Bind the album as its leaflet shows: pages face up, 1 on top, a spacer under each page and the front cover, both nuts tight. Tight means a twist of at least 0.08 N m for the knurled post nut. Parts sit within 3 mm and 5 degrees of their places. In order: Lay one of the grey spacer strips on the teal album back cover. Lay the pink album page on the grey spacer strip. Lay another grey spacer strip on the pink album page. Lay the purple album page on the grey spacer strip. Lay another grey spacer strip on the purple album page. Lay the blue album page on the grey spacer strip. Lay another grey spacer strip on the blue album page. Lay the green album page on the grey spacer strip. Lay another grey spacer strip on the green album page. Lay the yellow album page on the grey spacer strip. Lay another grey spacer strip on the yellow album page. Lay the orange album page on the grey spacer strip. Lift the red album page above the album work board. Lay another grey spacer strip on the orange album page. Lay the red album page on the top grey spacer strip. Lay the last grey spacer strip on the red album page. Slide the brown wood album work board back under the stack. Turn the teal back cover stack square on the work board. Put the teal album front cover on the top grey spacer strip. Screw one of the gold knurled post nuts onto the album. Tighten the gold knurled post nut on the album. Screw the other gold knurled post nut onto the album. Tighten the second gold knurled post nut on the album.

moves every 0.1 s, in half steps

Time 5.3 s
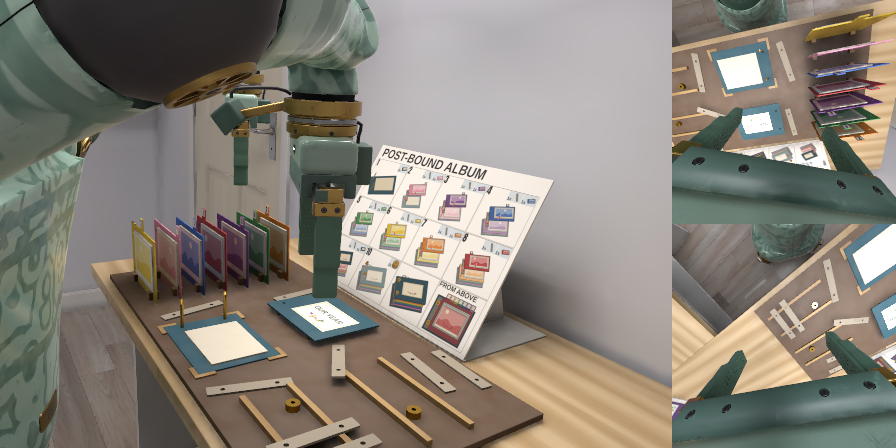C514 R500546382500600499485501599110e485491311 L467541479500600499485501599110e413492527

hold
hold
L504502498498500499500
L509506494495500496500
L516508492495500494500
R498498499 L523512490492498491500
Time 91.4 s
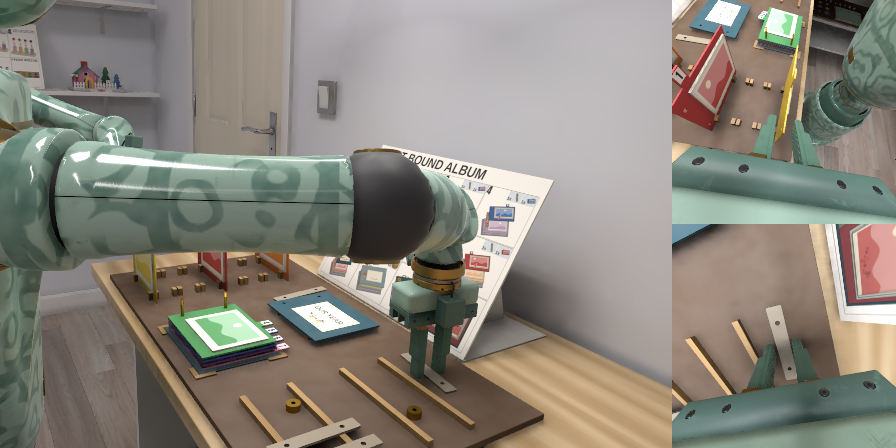C514 R539598430500600499590501543024e512524365 L413573506538570439415500447022e327509524

L498498499
R497502500500500500476
hold
R500502500
hold
hold
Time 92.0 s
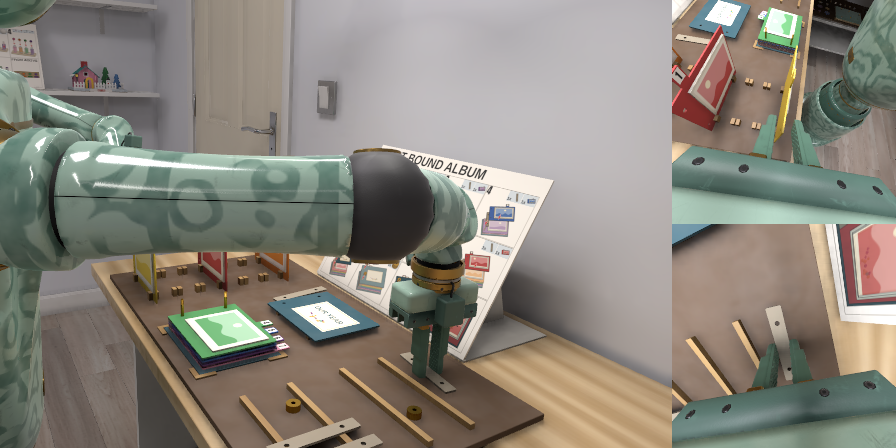C514 R539598430500600499590500543017e512524365 L413573506538570439415500447022e327508524

L500500500500500500478
hold
hold
hold
R498498499
R492480501500496500500
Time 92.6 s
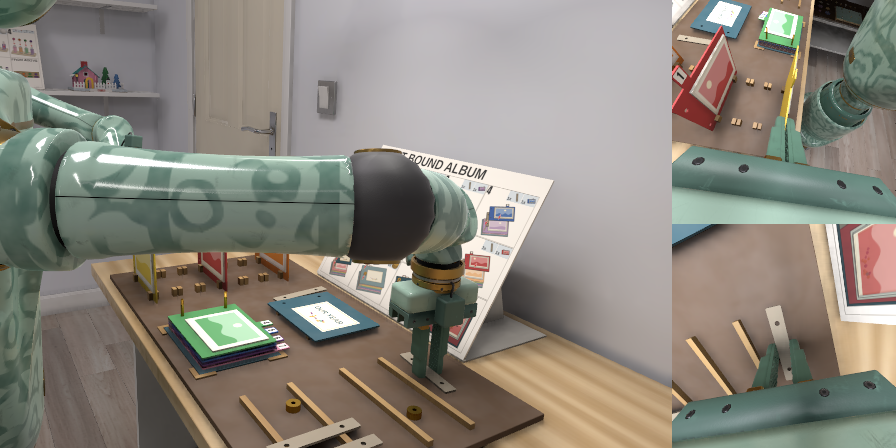C514 R538597430500600499590501544017e512524365 L414573507538570440415500447001e327508524

R484460505500490500500 L498496499
R466464509500480500500 L497472498
R448480513500468500500 L498444499
R439490514500464500500 L500424500496498505500
R441490516500464500500 L502420501493494510500
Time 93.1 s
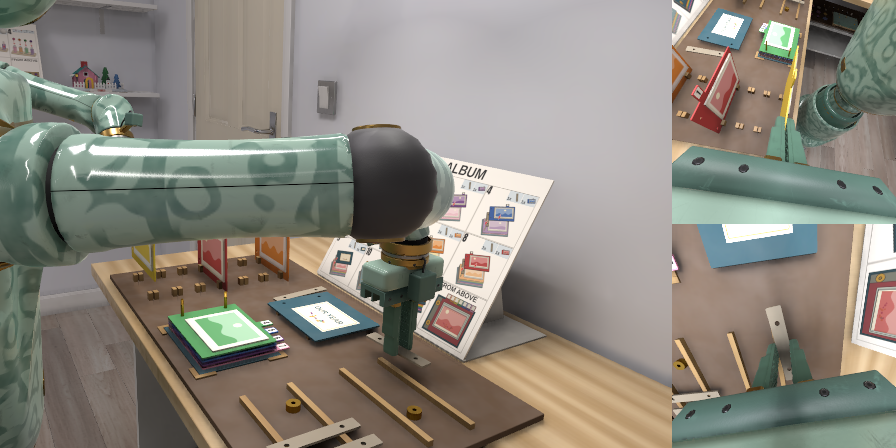C514 R527591433501600499577500564017e512519364 L413561507537570439416498446001e325505522

R441492516499462502500 L505438504485490516500
R440492517500462503500 L509462504479486522500
R440492517502462501500 L511480506476484525500
R440492517500464500500 L510488507477484528500
R441492516500464500500 L508492506477484528500e520530520
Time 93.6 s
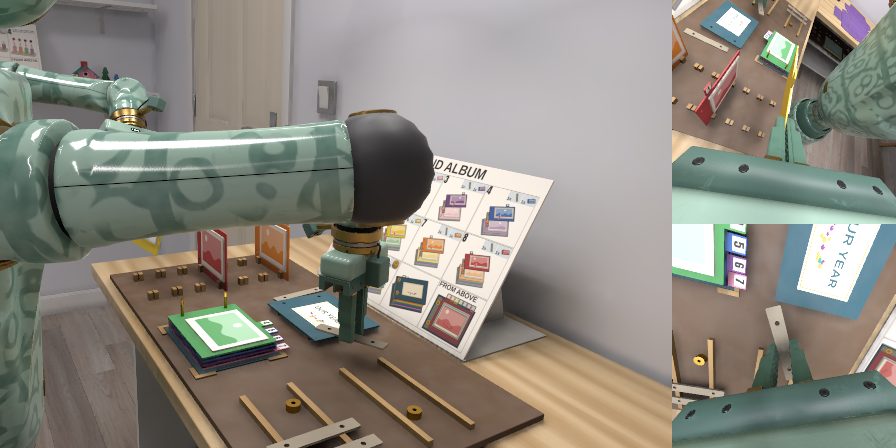C514 R512589437500600500552500585017e511517366 L415553508531566432426472439001e329509526

R441492516499464502500 L508494506478484526500e523534520
R440492517499462502500 L510494507480484527500
R440490517500462500500 L510492507478484526500
R440490517500464500500 L509492504477484528500
R441492516502464501500 L509492504478484526500e528596513
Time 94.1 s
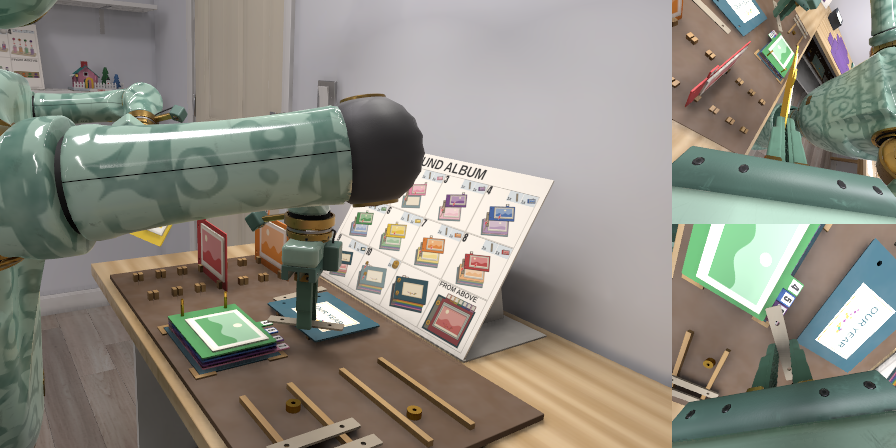C514 R496587441501600499520501598017e510514373 L418551510525558423446442439001e335526531

R441494516502462501500 L511492506478484526500e527568508
R441492516500462500500 L511492506478484526500e525542506
R441490516500464500500 L511492506477484528500
R441490516500464500500 L510492507477484528500
R441492516500464500500 L512490507478484526500
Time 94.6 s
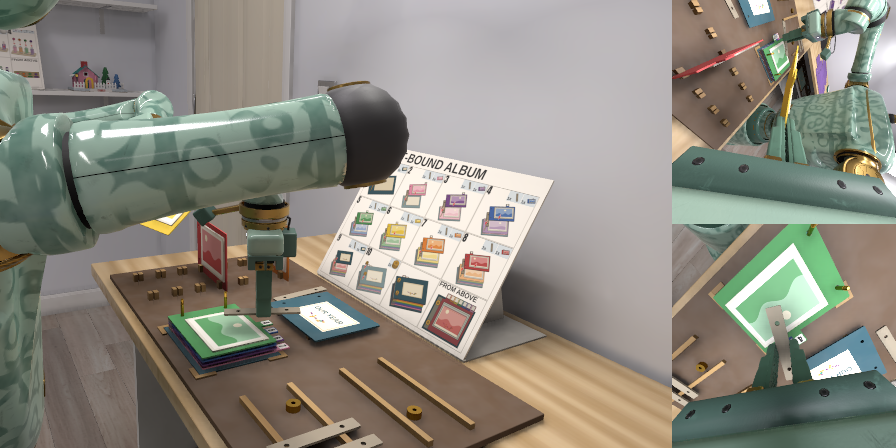C514 R479584446501600500482500598017e508512381 L421549513524546415476418449001e342538533

R440492517500464500500 L511492506478484526500
R438492516499462502500 L511492506478484526500
R441492516499464502500 L511490508478484526500
R448492513500468500500 L511490508478484526500
R457492510502472501500 L511492508480484527500
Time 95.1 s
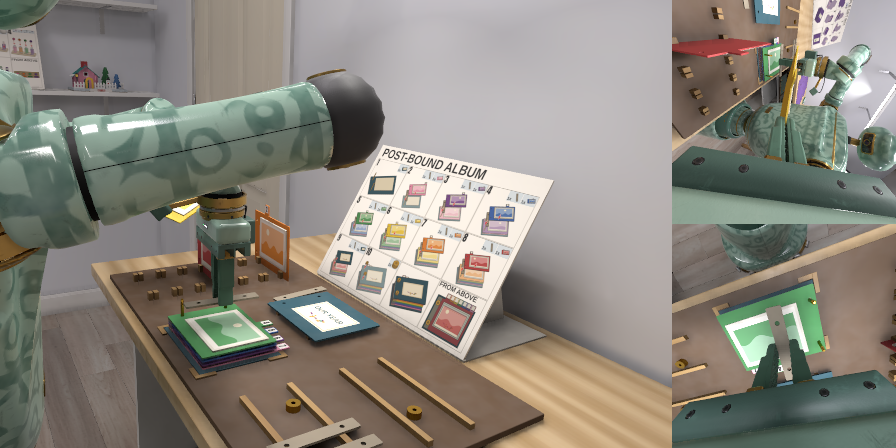C514 R464583451501600499451501587017e503509392 L424547515527535410505406465001e345542533

R474496505502484501500 L512492507478484529500
R490498503 L512490507477484528500
L512492507479484524500
R500498500500500500500 L510492507482486521500
L505494504489492512500
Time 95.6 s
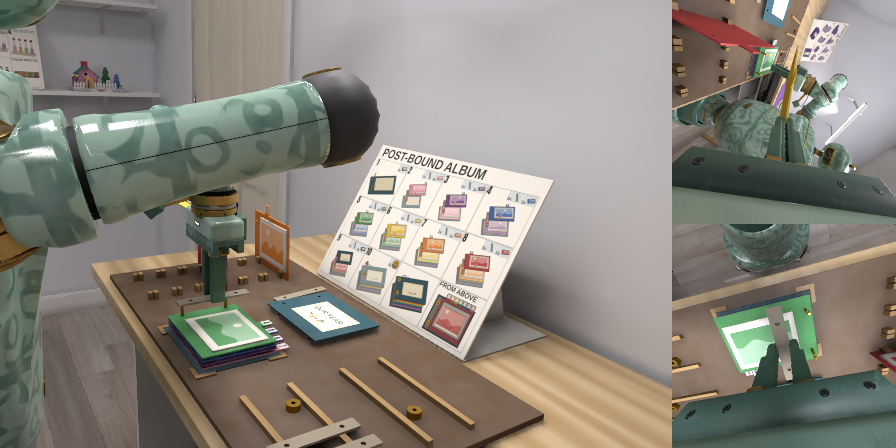C514 R461582451500600500447500585017e502509393 L427544517532524408530406485001e347544533

R500500497
L501498498500500500500
hold
hold
R488502519 L498500499
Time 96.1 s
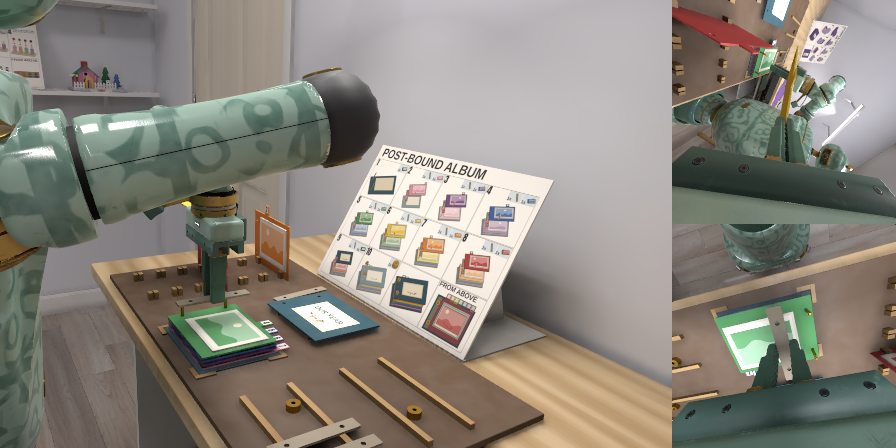C514 R461582451500600500447500585017e502509393 L428544517532524408531406486001e347545533

R477504538
R474504545
R477504538
R487508520
R495510506
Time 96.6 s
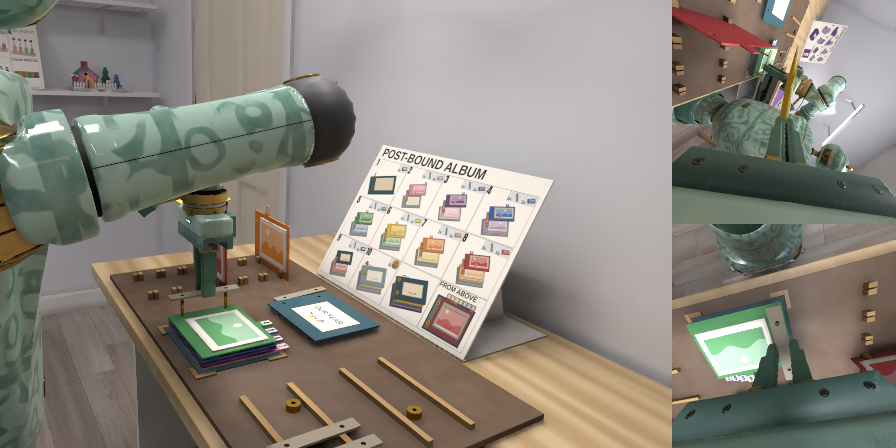C514 R456584460500600500447500585017e497511403 L427545517532524408531406486001e347545533

R500510500
R498510499
R498506499
hold
hold
hold
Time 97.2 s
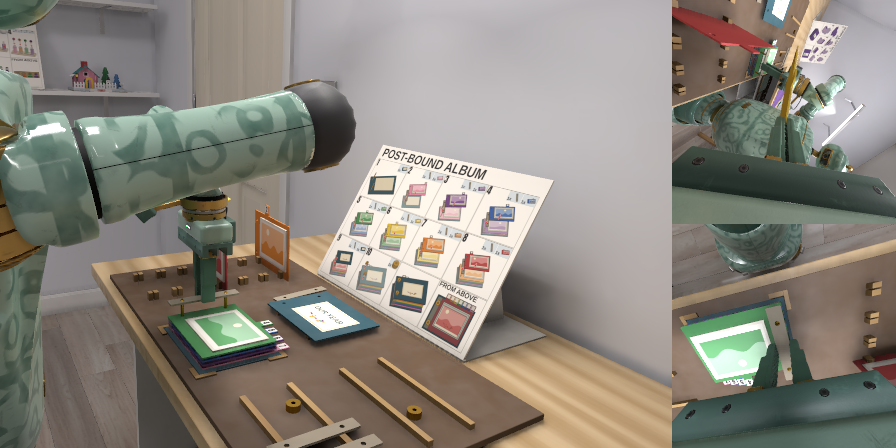C514 R456586460500600500447500585017e497512403 L428545517532524408531406486001e347545533

R500512500
R500526500
R500528500
R501520498
R501510498
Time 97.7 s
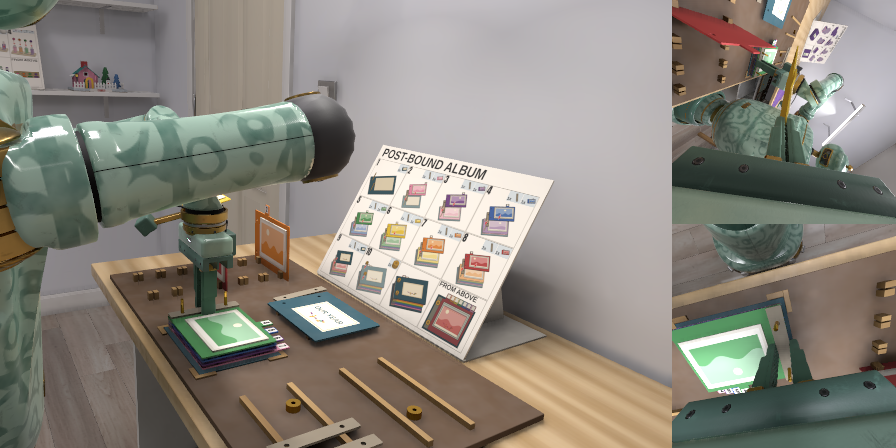C514 R456592460500600500447500585017e497515404 L427545517532524408531406486001e347545533

R500504500501500498510
R500500500501500498504
R500496497500500500500
R501474496
R502450497500504500500
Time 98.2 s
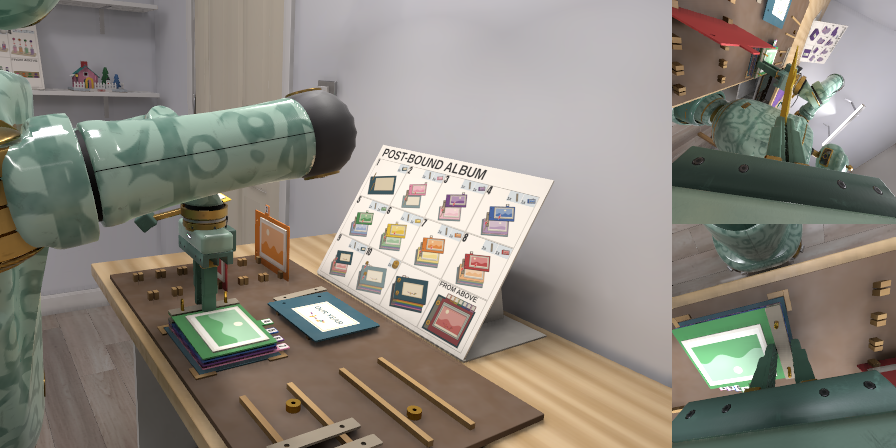C514 R456588460500600501447500585021e497514403 L428545517532524408531406486001e347545533

R506442492499514504500
R512446487500526510540
R516454485500532510540
R516460485500534510540
R516462485500534513540
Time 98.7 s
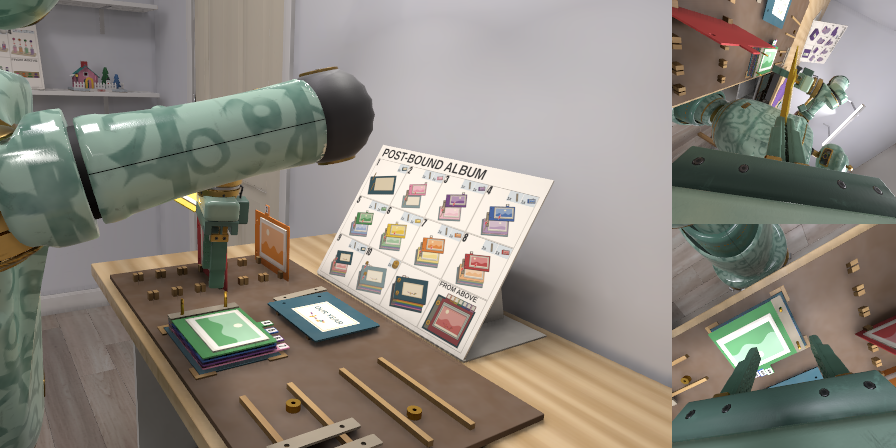C514 R460575457492600502471496596083e501509396 L428545517532524408531406486001e347545533

R516462485500534513500
R516462485499536512500
R516462485499536512500 L501500496
R516462485500534510500e516504462 L512502481500502500500
R518464483500534510500 L526506462500504500500
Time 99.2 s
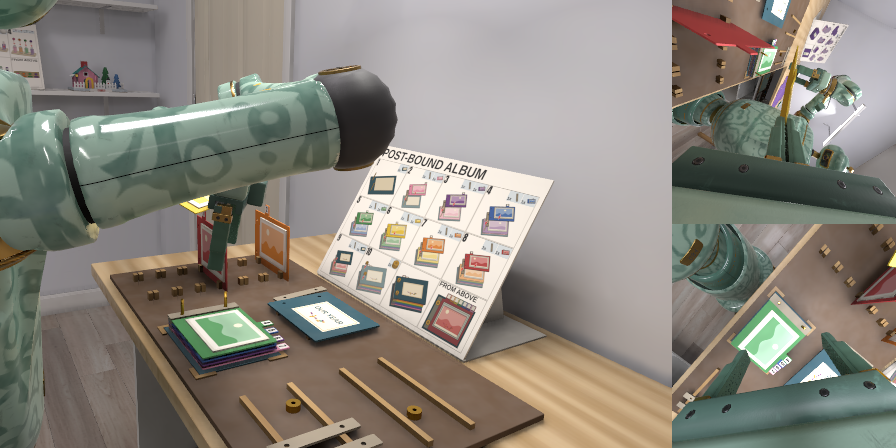C514 R465565453483598506504495600099e505508385 L429545514531524408531406486001e348545533

R519464484500534513500 L540510440500506500500
R518462486500534513500 L549516424499508502500
R518462486500534510500 L556516419500508500500
R518462486500536510500 L558516416500508500500
R516462485500536513500 L558516413498508499500
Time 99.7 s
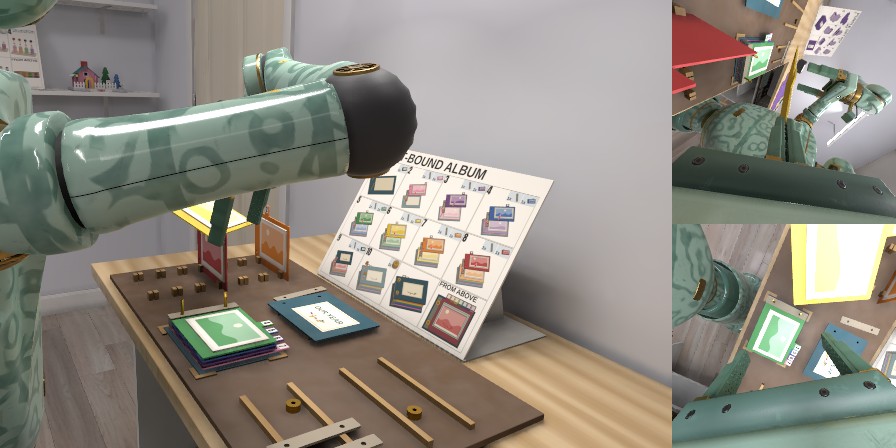C514 R470555450475596513537497593099e508508375 L444549494524524406530406483001e361556532

R516464485500534513500 L558516413498508499500
R517466488500530510500 L558518416500508500500
R513468490500528507500 L558518416500508500500
R508480493499518504500 L556516419500508500500
L551514426500508500500
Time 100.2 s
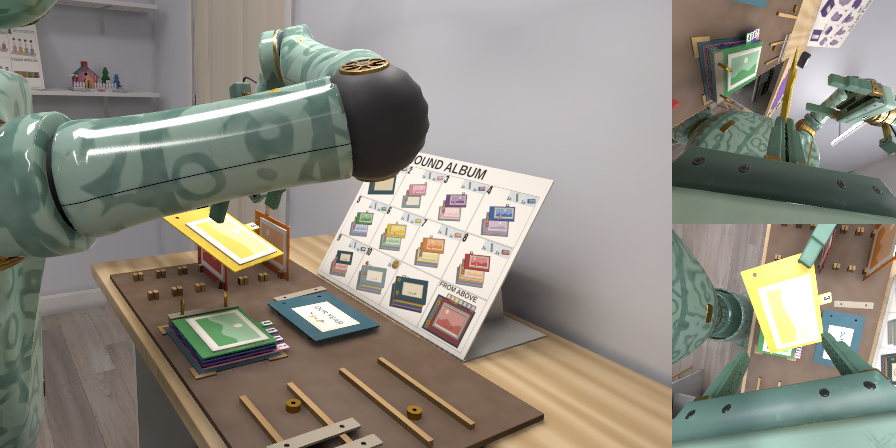C514 R473548447472594519558500582099e509507368 L459554471515524404529406481001e380565527

L539512442
L528508459500502500500
L513504480
L503502492
hold
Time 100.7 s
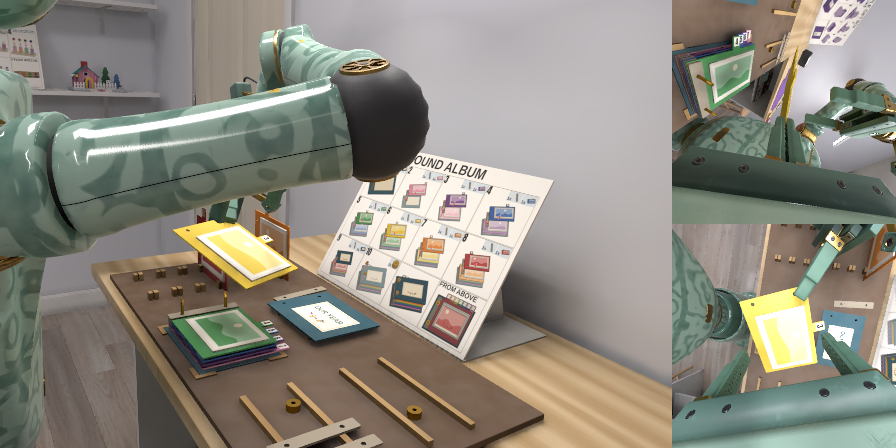C514 R473548447472594519558500582099e509507368 L464556464513524404528406480001e389567524

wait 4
L499498502
hold
L500500500
hold
hold
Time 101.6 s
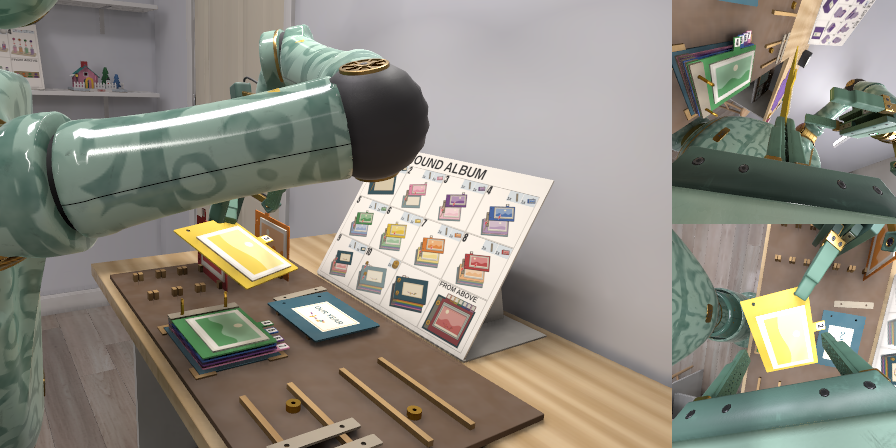C514 R473548447472594519558500582099e509507368 L464556464514524404528406480001e389567524

R495520504502500501496
R488542509
R487552510499498502500
R487550510
R488538509
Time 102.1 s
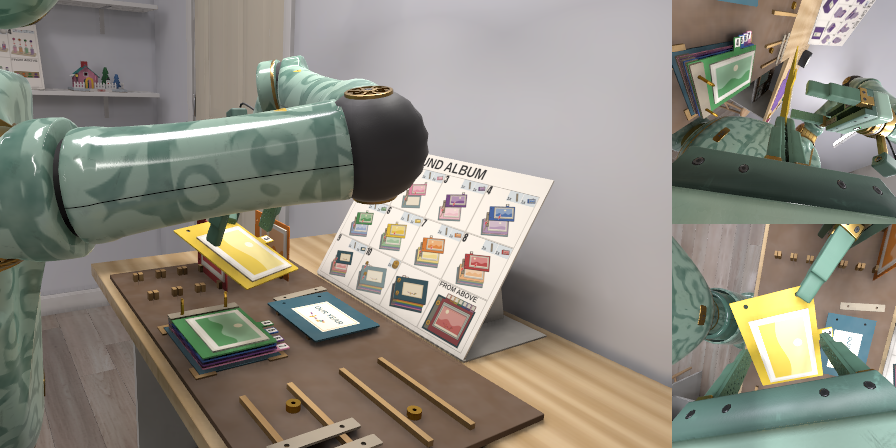C514 R471558449471594519557501582095e510513370 L464556464514524404528406480001e389567524

R491526506
hold
hold
R498500499
R498500499500500500460
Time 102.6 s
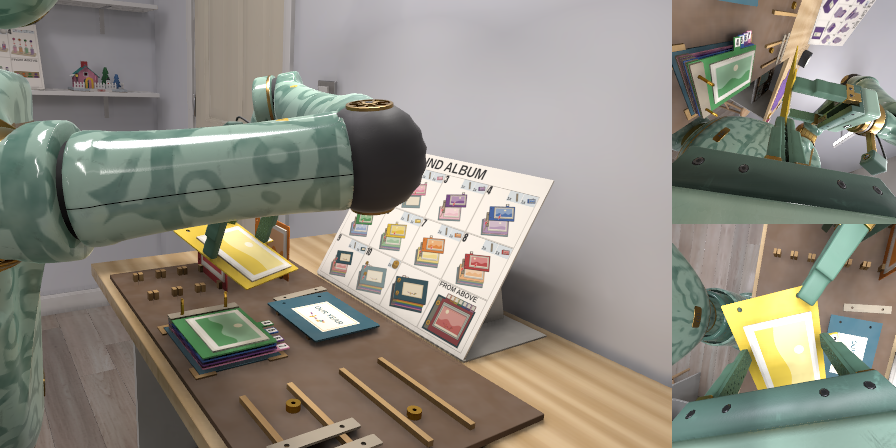C514 R470562450471594519557501582095e510515371 L464556464513524404528406480001e389567524

R498500499500500500460
R500500500500500500460
R500500500500500500490
R498500499500500500490
R498498499500500500490
L498498499498500499521
hold
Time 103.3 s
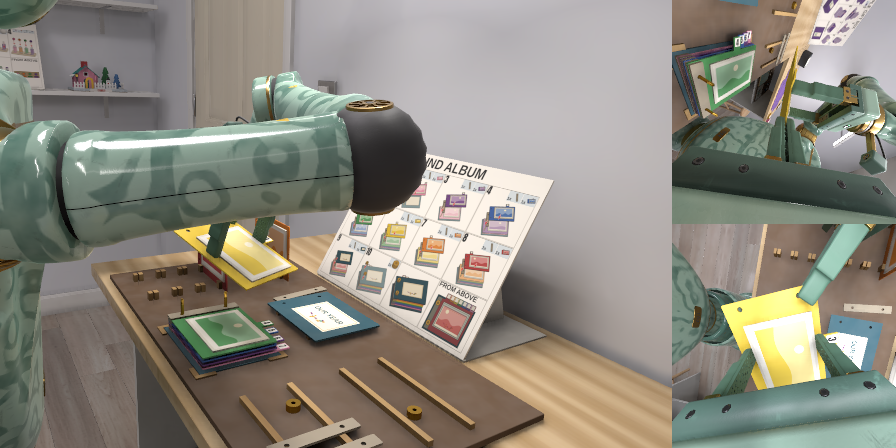C514 R470562450471594519557501582083e510515371 L464556464514524404528406480006e389567524

hold
hold
L498496513
L494490535
R498510496496506495500 L484484558e481484516
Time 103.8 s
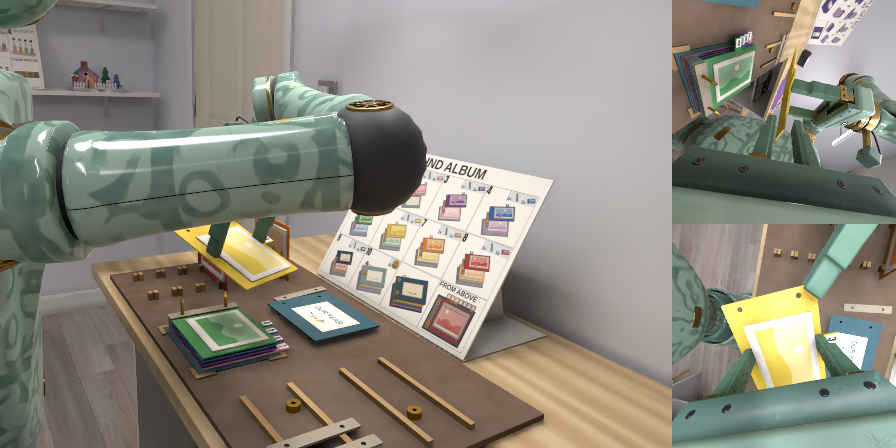C514 R470562450471594519557501582083e510515371 L464555468514524404528406481022e388566525

R496528492490516490500 L467482573500496500500
R494542488484524485500 L451482581500492500500
R492546484483528482500 L440482580501492498500
R493548482483528482500 L434482578501492498500
R493548482483528482500 L432482577500490500500
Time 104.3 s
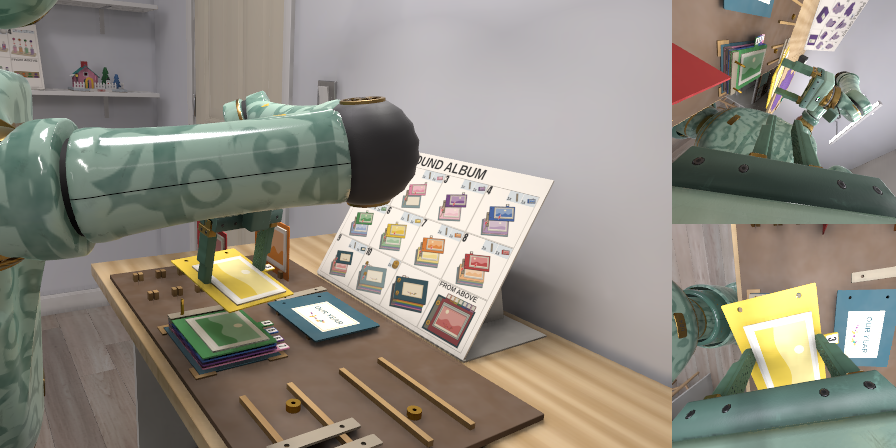C514 R469572447487599511573502568083e509515376 L451550489520524405529406482022e371560531

R495544484482526484500 L434482578500490500500
R494540485482526484500 L433482579500490500500
R494530488487518488500 L434484578500492500500
R498514493495508494500 L436484575502492501500
R500502497 L446486562502492501500
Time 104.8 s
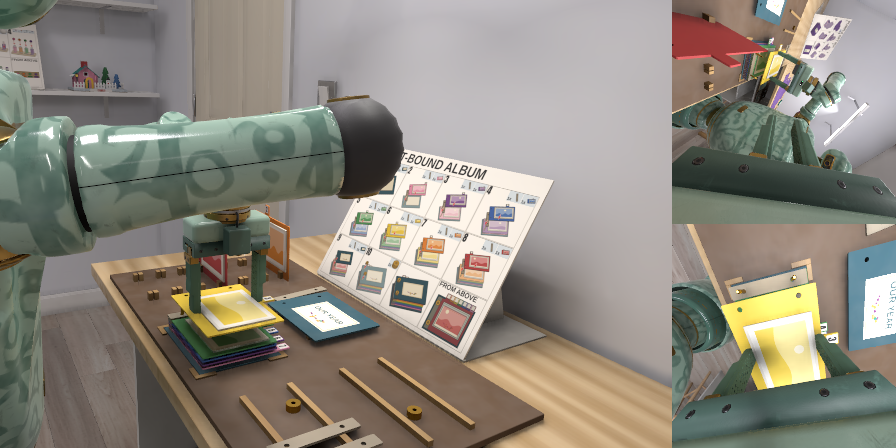C514 R468582444500600500585500553083e507515384 L433546510530524408530406485022e352548534

L458488546500494500500
L474494528
L490496513
hold
hold
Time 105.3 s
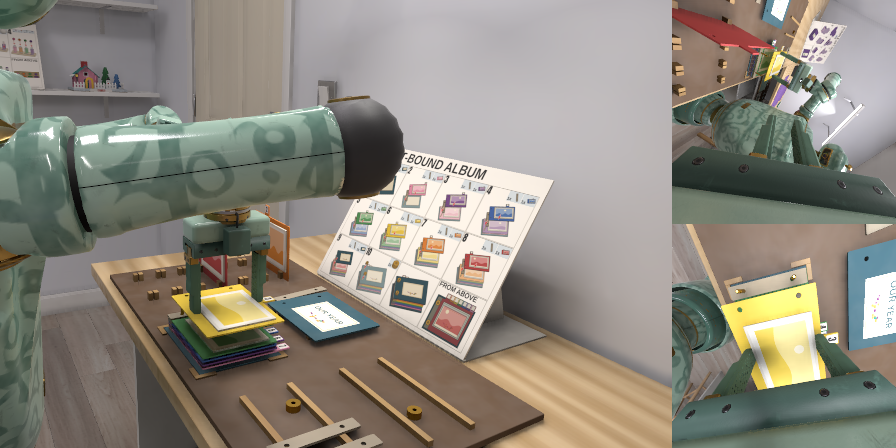C514 R468582444500600500585500553083e507515384 L428544517532524408531406486022e347543534

L498500499
R496500505
R490502513
R487504518
R487504518498500499500
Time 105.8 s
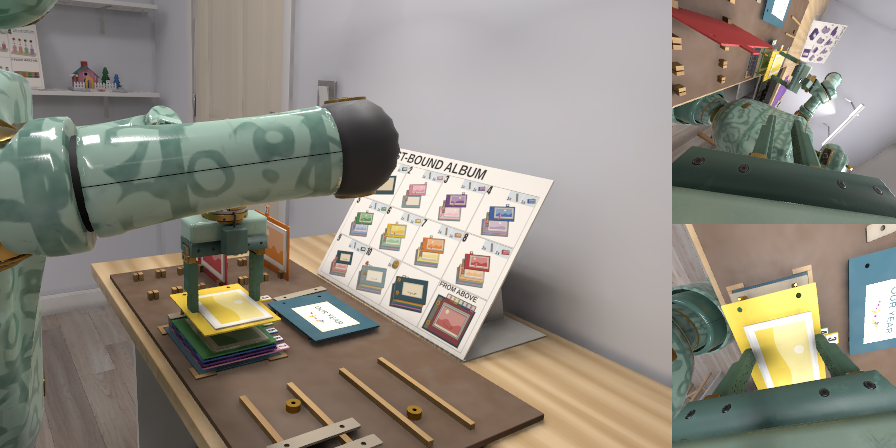C514 R466582446500600500585500553083e506515386 L428545517532524408531406486022e347543534

R490506513
R495508506
R499510502
R500510500
R500508500
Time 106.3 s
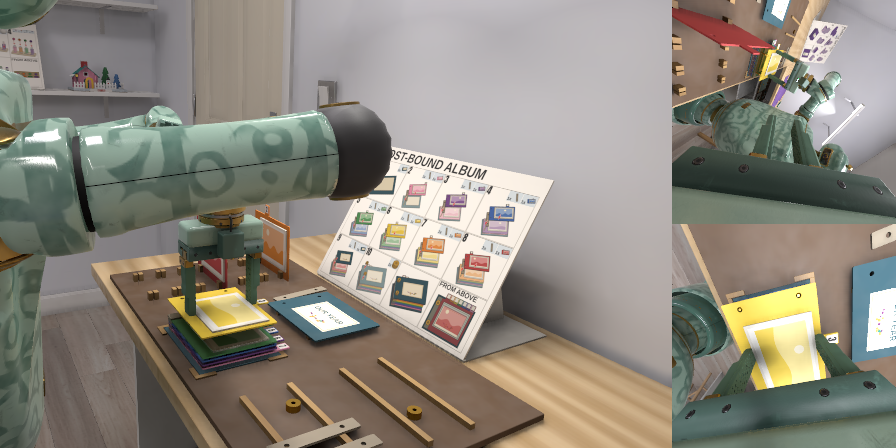C514 R465585448500600499585500553083e505517389 L428544517532524408531406486022e347543534

hold
hold
hold
R498512499 L508506493503512492518
R498522499 L517512488508524483500
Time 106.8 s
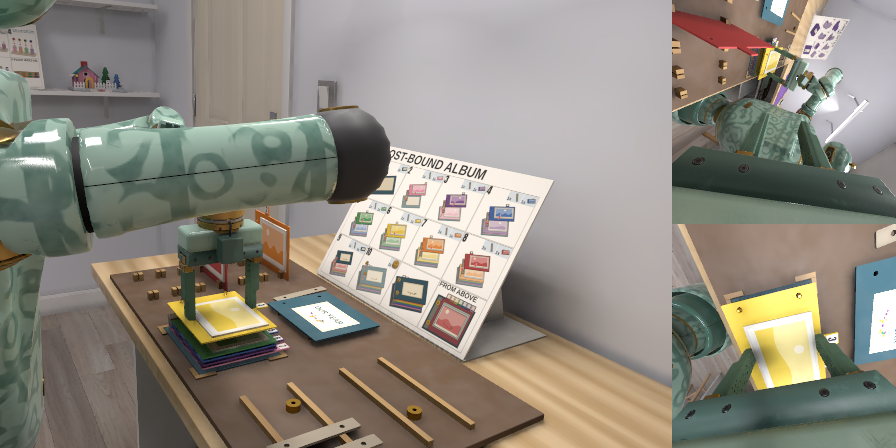C514 R465587448501600499585500553083e505517389 L429545516528524407526405483040e349545534

R501524498 L524516485508528479500
R501516498 L521516486508528479500
R498508499 L519516484508530479500
R498502499500500500510 L521516486508530479500
R500500500500500500509 L522516487508530479500
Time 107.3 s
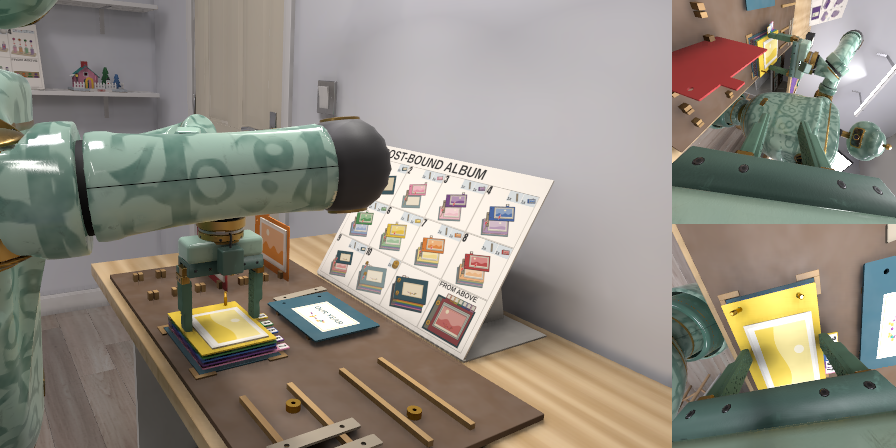C514 R465590448500600499585500553093e505520390 L434550513509527404503404473040e365549535

R501496498 L522516487510530480500
R504480491500498500500 L521516488511530478500
R511462478502494501500 L521518488510530477500
R525454454500486500500 L521518488508530479500
R536454432500480500500 L521516488508530479500
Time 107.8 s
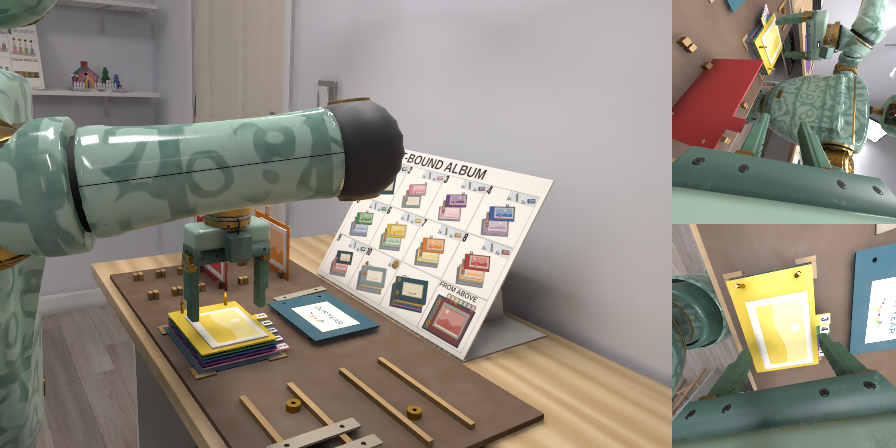C514 R469583441500600499580500559092e507515383 L441555510487536408473409468040e379545536

R542454421500478500500 L521516488510530477500e543464502
R543454420500478500500 L521518488510530477500e542458501
R545454421498478499500 L523518490510528477500e544460498
R545454421498478499500 L524518491508528479500e545462494
R543454420499478502500 L523518490508530479500e546466489
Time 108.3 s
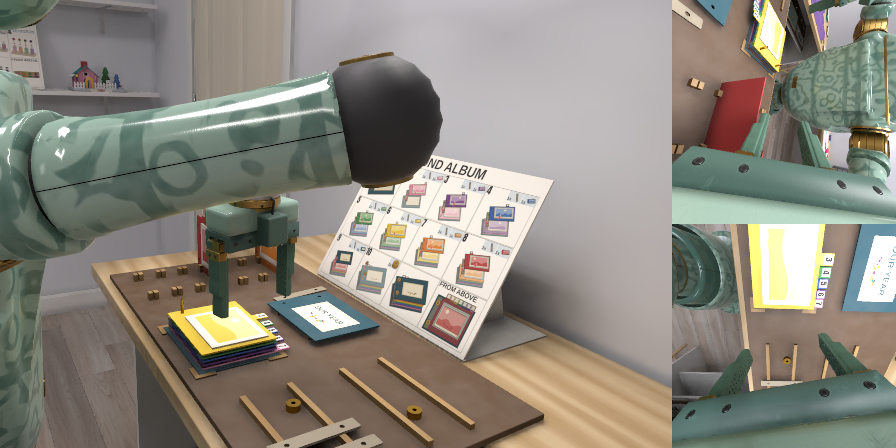C514 R481570420500600500567499574092e510506356 L447560507471547417447420473040e392535536

R542456421499478502500 L524516491510530477500e544468488
R542456424498478499500 L523518492510530477500e542470487
R537460430498480499500 L523518492511528478500e542476487
R529468444497484500500 L526518492510528480500
R520478460497490500500 L526518492508530479500
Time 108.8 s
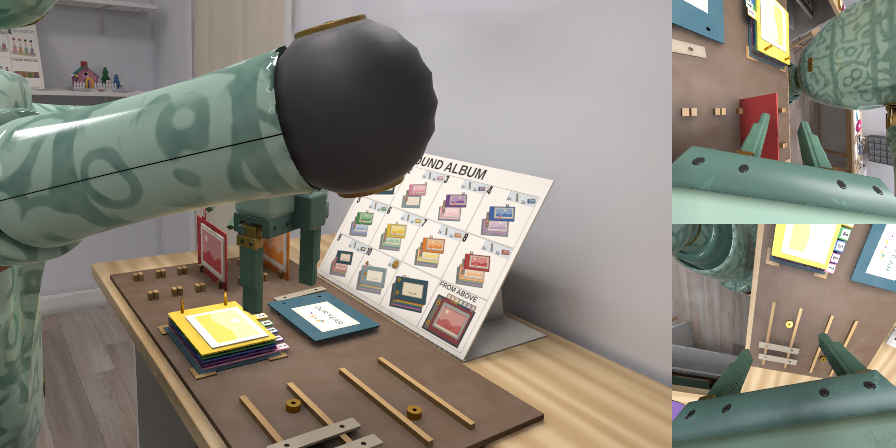C514 R491560403500600500553500585092e504503332 L454565505461561431426434485040e403528532

R512488481 L525518494510530477500
R504496495 L526518492510528477500
L528518493510530477500
L526518492508530479500
L527518490508528479500
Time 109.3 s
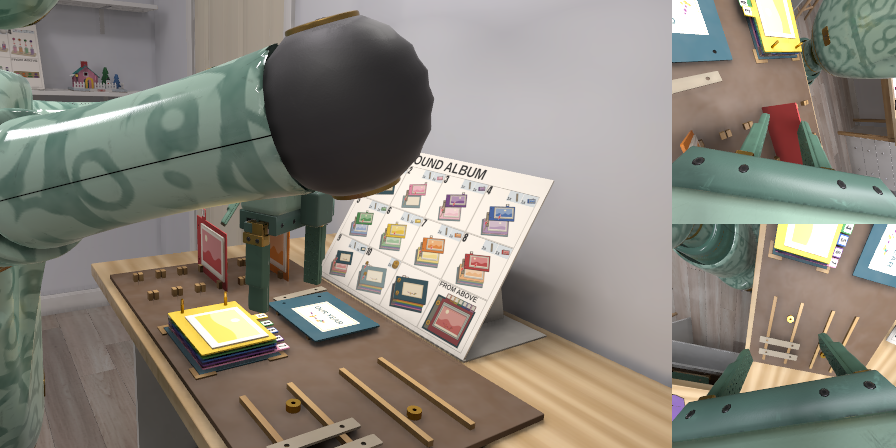C514 R492559401500600500552500585092e503503330 L462570503457574448413452503040e412525527

L528518493508528479500
L529516494510530477500
L529516492510530477500
L529516492508528479500
L530518493508528479500
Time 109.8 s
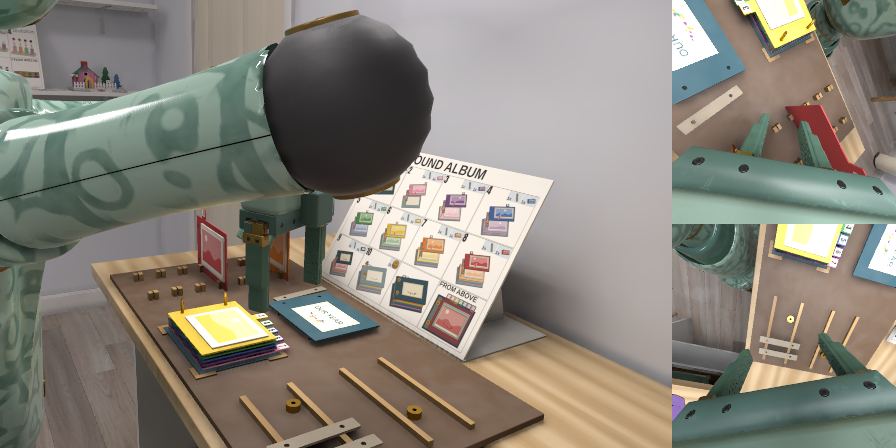C514 R492559401500600500552500585092e503503330 L469575501461585464408467522040e418524523

L530518493510530477500
L530516490510530477500
L529516492508530479500
L532516491508528479500
L532516491510528477500
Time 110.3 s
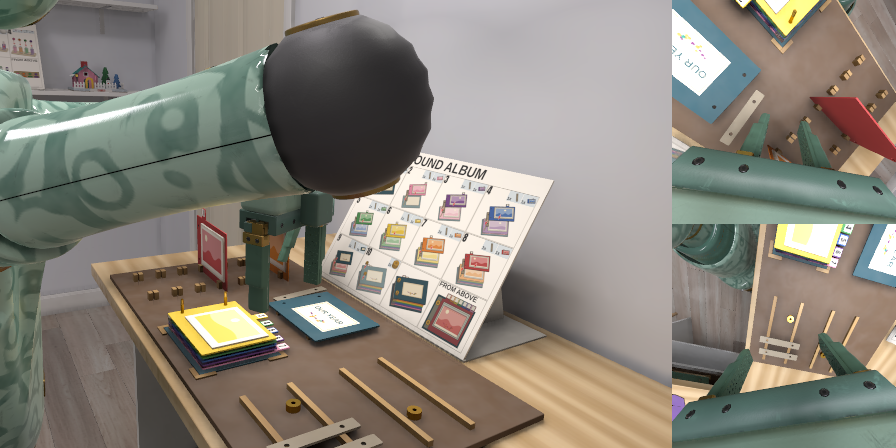C514 R492559401500600500552500585092e503503330 L477580499471594481413482546040e421524520

L532516491510530477500
L532516491508530479500
L532514491507528478500
L532514491508530476500e500516500
L532514491510528477500
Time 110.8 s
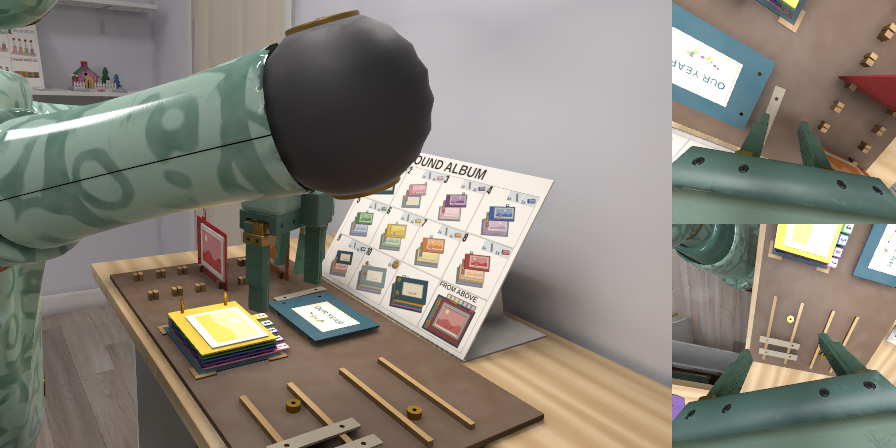C514 R492559401500600500552500585092e503503330 L486584497488599494426495568040e422527519

L530514490508526479500
L527510490506524482500
L516506495503516490500
hold
L498500499501500498500
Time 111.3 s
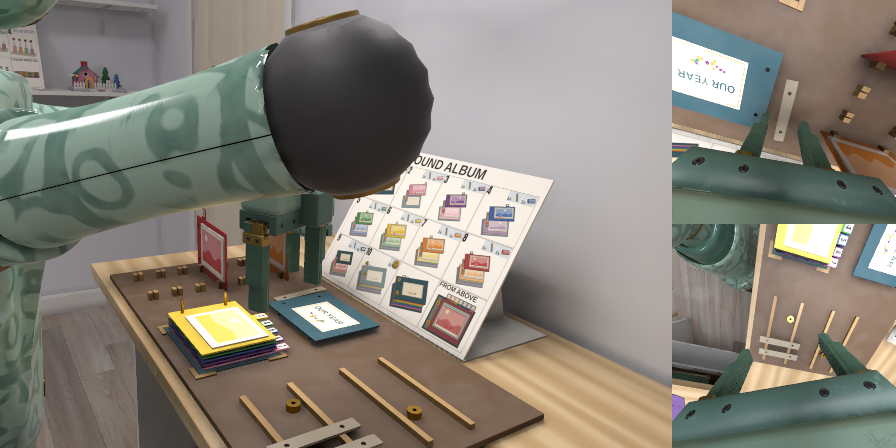C514 R492559401500600500552500585092e503503330 L492587495500600500439500579040e423529518

hold
hold
L500516503500498500484
L499532504499498502500
R498500499 L499536504499498502500
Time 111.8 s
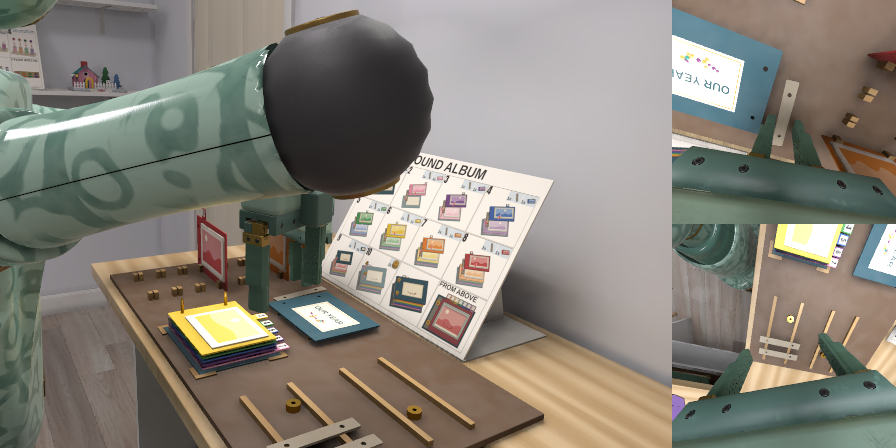C514 R492559401500600500552500585092e503503330 L492591496500600500438500578024e423531518

L499530502
L498524499
L498520499
hold
L500502500
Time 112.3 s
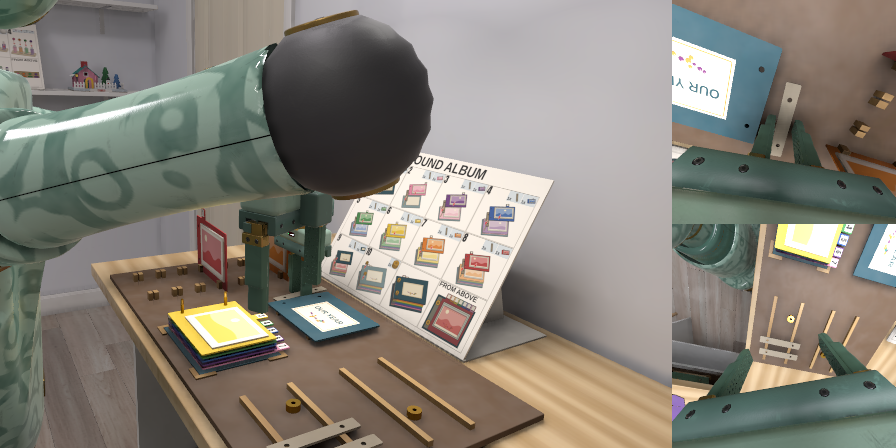C514 R492559401500600500552500585092e503503329 L492596496499600500437500578024e423534518

L500502500500500500476
hold
hold
hold
hold
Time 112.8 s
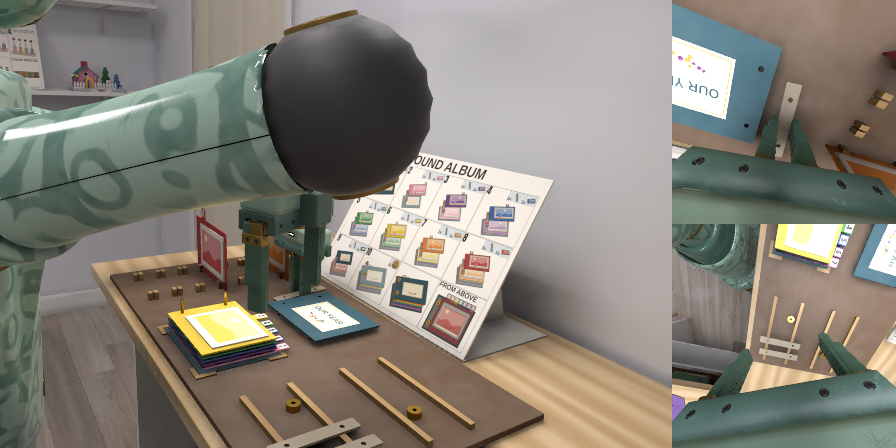C514 R492559401500600500552500585092e503503329 L492596496499600500437500578017e423534518

hold
L497490498
L490468493
L472456481500502500500
L439466462500506500500
L420476447500506500500e459498534
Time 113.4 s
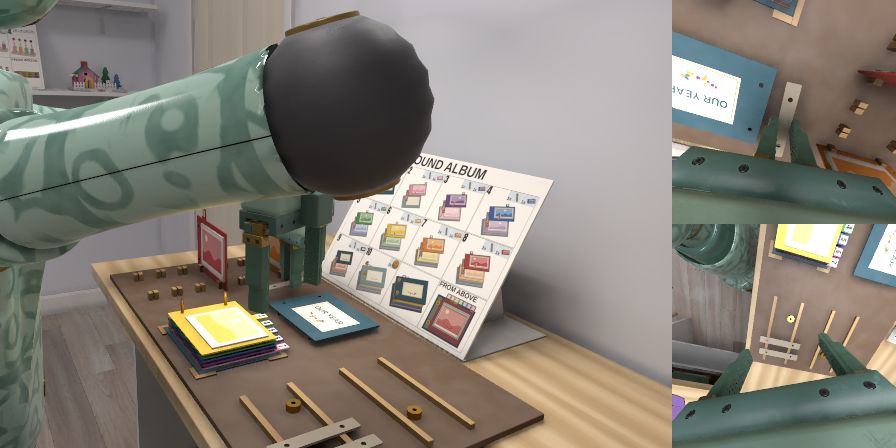C514 R492560401500600500552500585092e503503329 L487590493500600500438500579017e419530522

L412480444499506502500e460504530
L410480443499508502500
L412480441499508502500
L413480442499506502500
L416480445499506502500
